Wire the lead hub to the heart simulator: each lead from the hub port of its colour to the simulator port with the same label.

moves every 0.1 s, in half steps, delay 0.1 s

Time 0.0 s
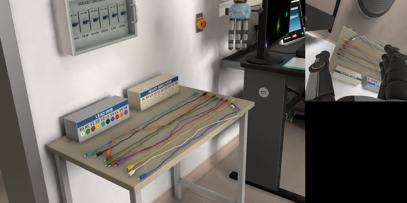C522 R592614685500600500472500404152t500408676i530590678m500590678r470590678e665489615

hold
Ri500503499r500503499
Ri500513494r500513494
Ri500520490r500520490
Ri500528482r500528482
Ri500522485r500522485
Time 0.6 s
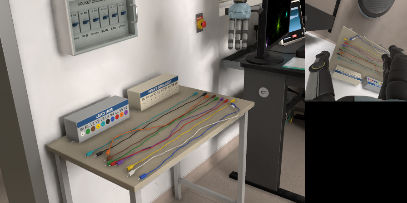C522 R592614685500600500472500404152t500408676i530605672m500590678r470605672e665489615

Ri500515489r500515489
Ri500508494r500508494
hold
hold
R495504489t500504500m500497500
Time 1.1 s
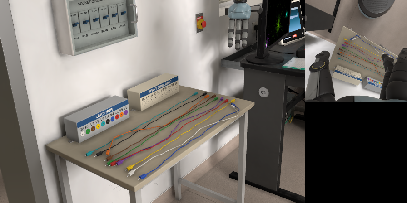C522 R592614685500600500472500404152t500407676i530624658m500590678r470624658e665489615

R487510473500498500500t500507500m500493500
R473516453500494500500t500510500m500490500
R466520439500488500500t500511500m500489500
R460526426498484501500t500510499m500490499
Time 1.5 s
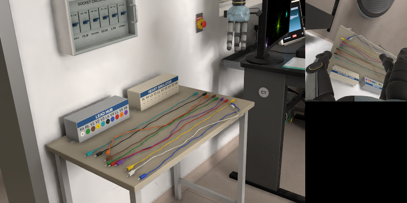C522 R588616678500600500475500403142t500416676i530623658m500581679r470623658e665488614

R455532415498480501500t500508499m500490499
R449534407498476501500t500507499m500490499
R447534403498476501500t500506500m500489500
R447534403497476502500t500507500m500489500
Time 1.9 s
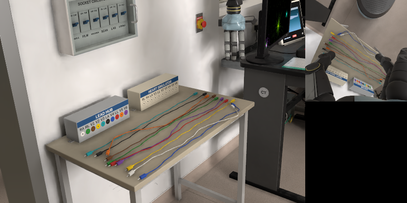C522 R578623659500600499491499400117t500426676i530623658m500567678r470623658e660489611

R448534405497476502500t500507500m500488500
R447534403497476502500t500508500m500488500
R447534403498476501500t500509500m500488500
R448534402498476501500t500509500m500488498
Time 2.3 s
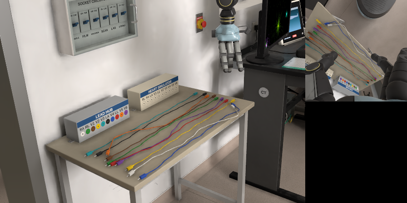C522 R568629642500600498506498400098t500433676i530623658m500555678r470623658e655490611

R448534405497476502500t500509500m500488492
R448534405497476502500t500509500m500488487
R448534405498476504500t500509500m500489485
R447534403498476504500t500510500m500490490
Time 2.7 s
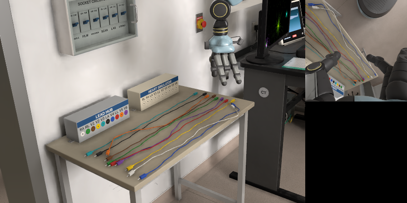C522 R558636623500600496522497403073t500442676i530623658m500538668r470623658e647493611

R450534404497476502500t500510497m500490495
R448534405498476501500t500511491m500490498
R447534403498476501500t500511487m500490499
R447534403497476502500t500511484m500494499
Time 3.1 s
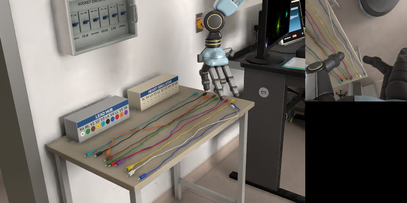C522 R547643603499600495538496408048t500455671i530623658m500527660r470623658e636497610

R450534404497476502500t500510489m500495500
R449534407498476504500t500509494m500495500
R448534402498476504500t500507498
R448534402498476501500t500506500
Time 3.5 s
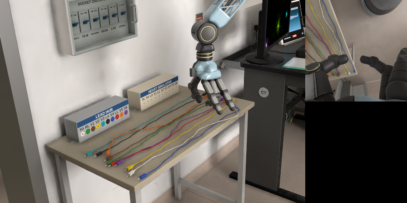C522 R537650584499600494553495416029t500468657i530623658m500520660r470623658e624504607

R448534405498476501500t500505501
R448536405498476504500t500506501
R448534405498476504500t500505500
R449532407497476502500t500505500
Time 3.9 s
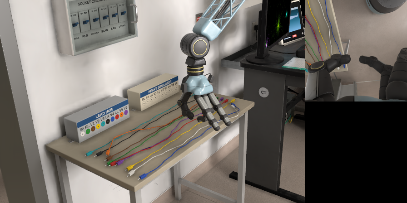C522 R526657565500600493567495426021t500474658i530623658m500518660r470623658e610513603

R451532410498478501500t500505500
R455530419499482503500t500501499i500501499m500497499r500501499
R463524431499486503500t500503498i500498502m500493497r500498502
R471520447498492501500t500502500i500501499m500501500r500501499
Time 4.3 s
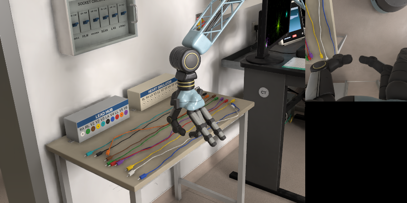C522 R516664547500600492577495436016t500478658i530623659m500517660r470623659e598523596

R479514461498496501500i500502498m500502501r500502498
R486508476
R495502489i500503497r500503497
hold
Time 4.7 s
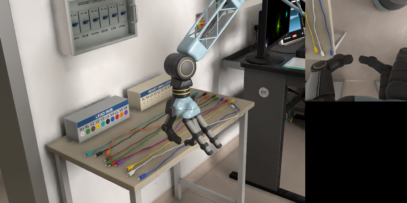C522 R512666540500600492579495439014t500479658i530622659m500517660r470622659e593528591

hold
hold
B501500500
R500500500 B509500500
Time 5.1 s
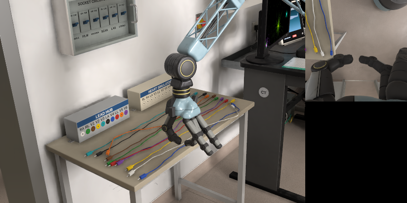C522 R512666540500600492579495439014t500480658i530622659m500517660r470622659e593528591

B522500500
B537500500
B550500500
B559500500
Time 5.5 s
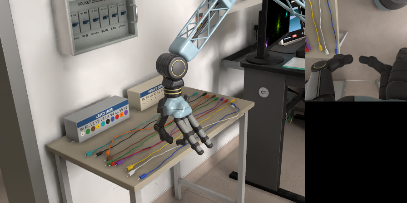C522 R503666543500600492579495439014t500480658i530622659m500517660r470622659e586528593

B563500500
B564500500
B560500500
B553500500
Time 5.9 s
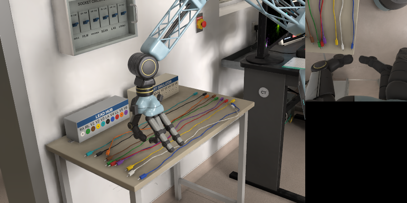C522 R479666550500600491579495439014t500480658i530622659m500517660r470622659e562528600

B541500500
B527500500
hold
hold
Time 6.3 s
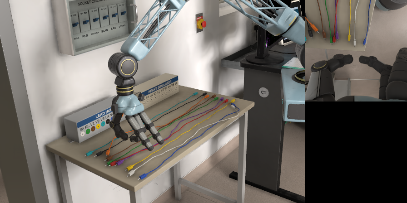C522 R464667554500600491579494439014t500480658i530622659m500517660r470622659e545528605

hold
hold
hold
hold
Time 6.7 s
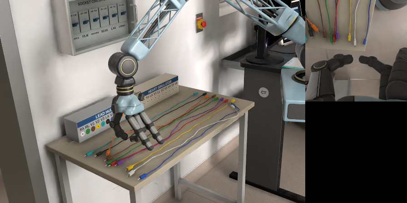C522 R464666554500600491579495439014t500480658i530622659m500517660r470622659e545528605

R500502500
R500518500
R500536500
R501554502
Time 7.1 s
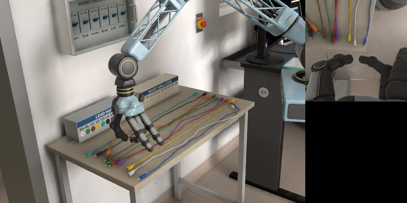C522 R465669554500600491579495439014t500480658i530622659m500517660r470622659e545529605

R501564502
R501566502
R500558500
R500542500
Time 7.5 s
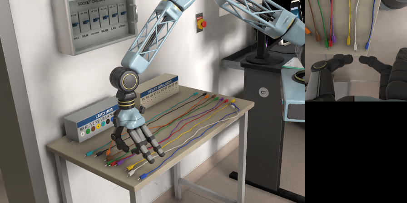C522 R465681554500600492579494439014t500480658i530622659m500517660r470622659e540535604

R500528500
R500514500
R500506500
hold
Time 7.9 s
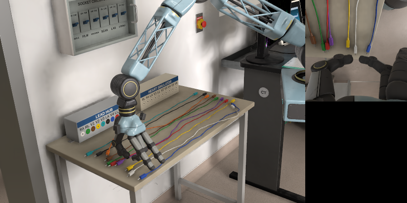C522 R465686554500600492579495439014t500480658i530622659m500517660r470622659e537539604

hold
R509516499498496501500
R515532497498492501500
R517540496500492500500
R508534497501494502500
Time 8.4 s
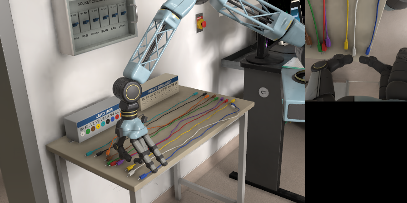C522 R467691553500600491581495442014t500480658i530622659m500517660r470622659e536541604

R504530499
R503524501500498500500
hold
R500504500
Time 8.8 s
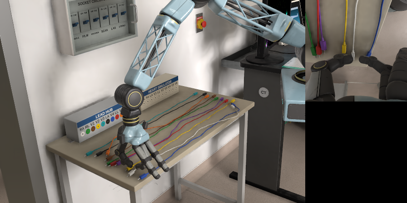C522 R467696553500600491582495443014t500480658i530622659m500517660r470622659e534544603

R500500500
hold
hold
R500502500
R500506500
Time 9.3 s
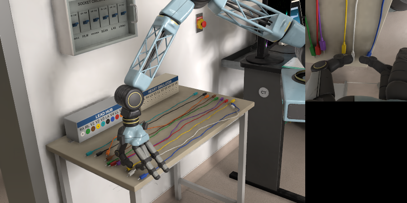C522 R467696553500600491582495443014t500480658i530622659m500517660r470622659e534544603

R500510500
R500512500
R500512500
R500512500
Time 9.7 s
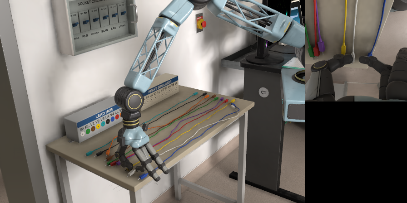C522 R467698553500600491582495443014t500480658i530622659m500517660r470622659e534545603

R500512500
R500498500
hold
hold
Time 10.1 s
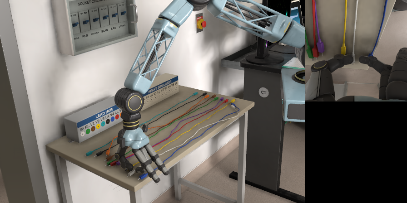C522 R467699553500600491582495443014t500480658i530622659m500517660r470622659e533546603

hold
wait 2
R507492510t500498500m500502500
R511486519
R515488533m500502500
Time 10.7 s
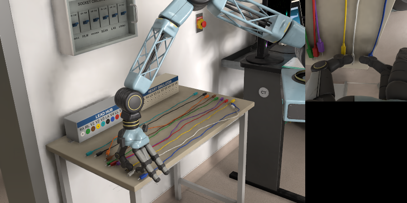C522 R467699554500600491582495443015t500480658i530622659m500518660r470622659e533545603

R520498540
R517508539
R516514530
R509520520
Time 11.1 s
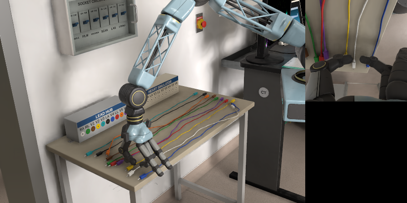C522 R471698561500600491582495443018t500478658i530622659m500520660r470622659e536542609

R505520511
R497512495
R487504480
R479504468
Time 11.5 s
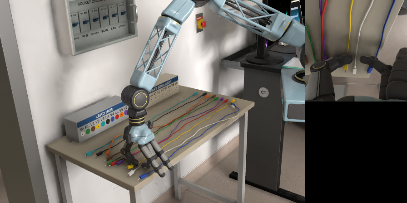C522 R472701563500600491582495443018t500478658i530622659m500520660r470622659e535544609

R475504464
R480504467
R484504472500498500500
R490504485t500498501
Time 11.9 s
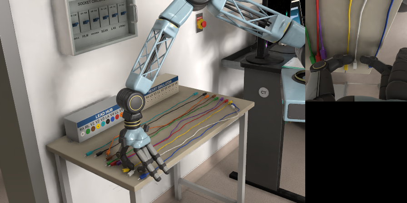C522 R467701557500600491582495443018t500479657i530622659m500520660r470622659e533547605

R494504492t500498502
hold
hold
Rt500500502i500503497m500498500r500503497
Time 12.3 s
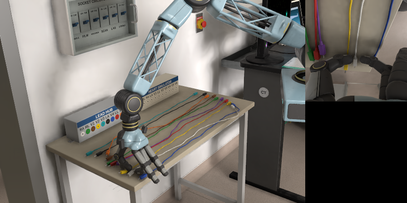C522 R466701555500600492582496444018t500479657i530622659m500520660r470622659e532548604

Rt500504501m500495500
hold
Rt500504501i500503497m500495500r500503497
Rt500503501m500495500
Rt500503501m500495500
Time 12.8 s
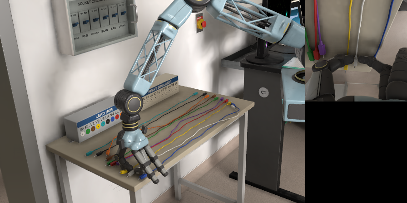C522 R466701555500600491583495444009t500483657i530621660m500515660r470621660e532548604

Rt500499500i500503497m500497499r500503497
Rt500502498i500500499m500493496r500500499
Rt500505497i500496503m500489494r500496503
Ri500494505r500494505
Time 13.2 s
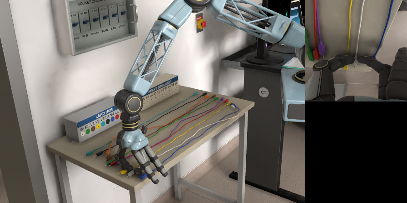C522 R466701555500600491583495444006t500484657i530620661m500513660r470620661e532548604

Ri500494504r500494504
Ri500496503r500496503
Ri500496502r500496502
Ri500494504r500494504
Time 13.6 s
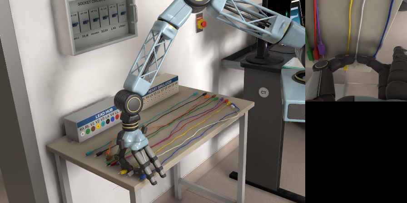C522 R466701555500600491583495444005t500484657i530611668m500512660r470611668e532548604

Ri500496503r500496503
Ri500494503r500494503
R501496502i500497501r500497501
R504484502
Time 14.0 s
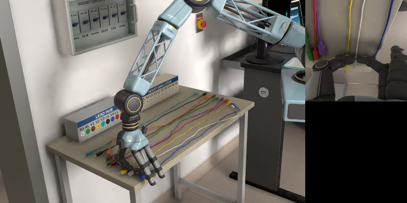C522 R466701555500600491583495444005t500484657i530604672m500512660r470604672e532548604

R508482504i500496502r500496502
R512490507i500494503r500494503
R511506509
R507516507
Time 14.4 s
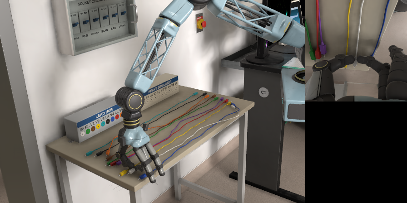C522 R468699556500600491583495444005t500484657i530600674m500512660r470600674e533545605

R504514502i500501500m500492496r500501500
R500506500t500501499i500512493m500497498r500512493
R500498500t500497501i500523485m500504500r500523485
R500496500t500496501i500521486m500506501r500521486
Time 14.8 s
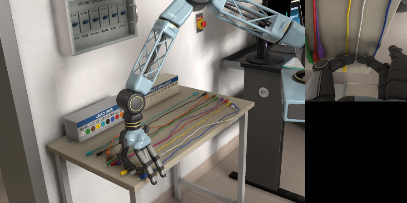C522 R468701556500600491583495444006t500483657i530604672m500512660r470604672e533546605

R500494500t500496501i500515488m500506500r500515488
R500490500i500508493r500508493
R500480500m500501500
R499464498i500503497r500503497
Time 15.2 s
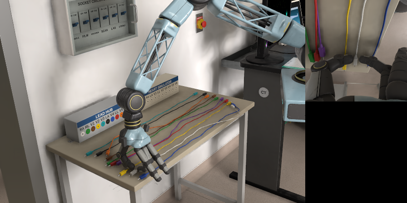C522 R468700556500600491583495444015t500480658i530620661m500518660r470620661e533546605

R497450495
R493442490
R492446488i500503497r500503497
R493460490i500503497r500503497
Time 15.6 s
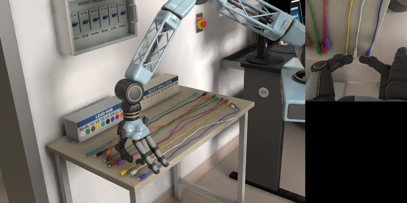C522 R467689555500600491583495444015t500479658i530619662m500518660r470619662e537539605

R496476493t500501500
R499488498i500503497r500503497
Ri500503497r500503497
hold
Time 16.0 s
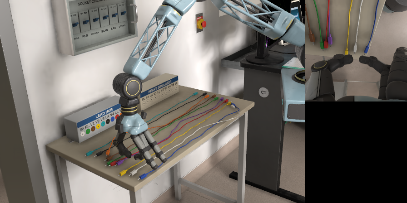C522 R467685554500600491583495444015t500480658i530616664m500518660r470616664e538538605

hold
R501522502499504498500i500506495r500506495
R503544505498508497500r500506495
R504558507497510495500
R503554505497510495500i500505496r500505496
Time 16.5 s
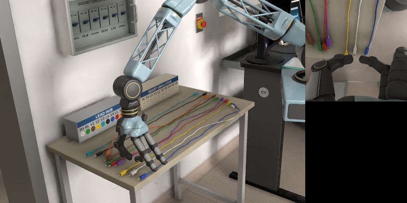C522 R467691554501600490581493441015t500480658i530618663m500518660r470618663e535542606

R504546502i500505496r500505496
R501538502i500505496r500505496
R500528500i500504496r500504496
R500520500r500503497
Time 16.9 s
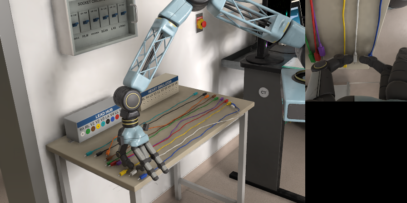C522 R468700555503599489578491438015t500480658i530622659m500518660r470622659e532548606

R500512500
hold
R501504502t500499500
Rt500501500m500498500
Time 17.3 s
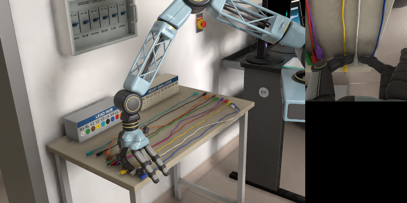C522 R467702555503599489578491438014t500480658i530624657m500518660r470624657e532549606

Rt500504500m500495500
hold
Rt500504501m500495500
Rt500499501m500499500
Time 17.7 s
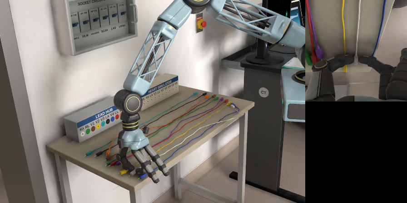C522 R467702555503599489578491438009t500483657i530624657m500515660r470624657e532549606

Rt500501499i500498502m500496498r500498501
Rt500504498i500494505m500492496r500493506
Rt500506497i500493506m500490495r500493506
Ri500492506r500492506
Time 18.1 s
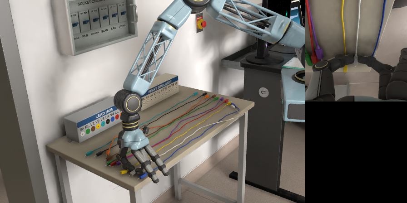C522 R467702555503599489578491438006t500483657i530621660m500513659r470621660e532549606

Ri500492506r500492506
Ri500492506r500492506
Ri500492505m500491496r500492505
Ri500492505r500492505
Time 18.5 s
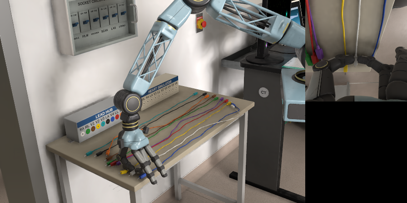C522 R467702555503599489578491438005t500484657i530613666m500513659r470613666e532549606

Ri500492505r500492505
Ri500492505r500492505
Ri500492505r500492504
Ri500492504r500493503
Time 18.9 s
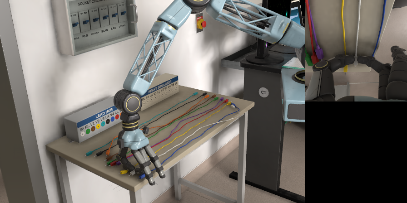C522 R467702555503599489578491438005t500484657i530604672m500513659r470603672e532549606

hold
Rr500496502
Ri500497501
hold
hold
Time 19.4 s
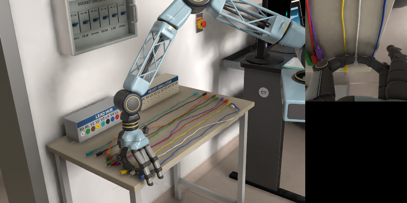C522 R467702555503599489578491438005t500484657i530595676m500513659r470595676e532549606

hold
R502496499t500507497i500502499m500489494r500502499
R502486499t500511494i500503499m500482490r500503498
R499470503500502500500t500513492i500502499m500479487r500502499
R496456508498506501500t500513492m500479487
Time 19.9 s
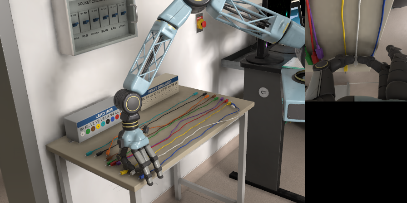C522 R468701555503599489578491438005t500484657i530595676m500512659r470595676e532548606

R486446522497518499500i500499501m500479487r500499501
R473444535494534499500i500499501
R457450558493548497500r500498501
R445460573492556498500
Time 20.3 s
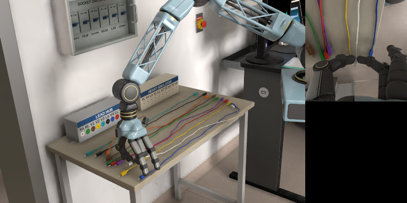C522 R464690560501599486567489427004t500484657i530596676m500512659r470596676e537541611

R439474585492560498500
R436484587490562499500
R435494590490562499500
R434500588491562501500
